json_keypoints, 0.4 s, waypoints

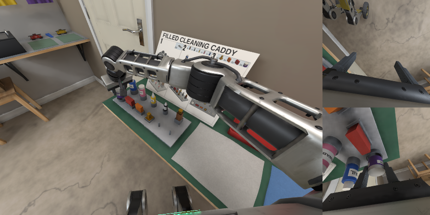R 560 162 68, 37 24 -90, -55 84 0, 43. L 273 419 206, 0 0 -100, 0 100 0, 110. Base. Head -5 48. Camera 119 -7 414, 67 -6 -74, -9 -100 0
{"right": {"points": [515.4, 132.6, 175.6, 576.9, 135.3, 68.0, 542.5, 187.8, 67.9]}, "left": {"points": [272.7, 418.7, 325.7, 272.8, 483.7, 205.7, 272.7, 353.7, 205.7]}, "base": [0.0, 0.0, 0.000], "head": [-0.086, 0.837]}

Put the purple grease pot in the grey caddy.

{"right": {"points": [515.3, 131.2, 171.4, 575.5, 135.8, 63.8, 543.6, 184.4, 63.7]}, "left": {"points": [272.6, 418.6, 325.5, 272.7, 483.6, 205.5, 272.6, 353.6, 205.5]}}
